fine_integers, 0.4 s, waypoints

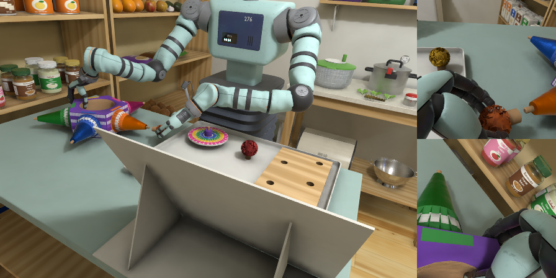R 532 -416 77, 0 0 -100, 13 -99 0, 34, tips 13 16 104, 18 63 105, 3 63 105. L 472 -74 52, 0 -75 -66, -97 -16 18, 33, tips 12 -15 104, 18 -61 105, 3 -62 105. Base. Camera 1159 483 470, -78 -43 -45, -50 86 6
53239,-41600,7709,-31337,-2037,33,3439,1274,1561,10428,1805,6255,10531,318,6265,10550,47239,-7448,5249,18850,-14719,6661,3333,1248,-1546,10443,1788,-6067,10501,325,-6212,10514,0,0,0

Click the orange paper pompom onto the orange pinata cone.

53247,-41640,7667,-31345,-2024,35,1985,1402,2948,10135,1704,5265,10321,388,5766,10436,47540,-7900,5425,18857,-14722,6661,1882,1222,-2251,10345,1770,-5798,10440,342,-5859,10431,0,-16,-7
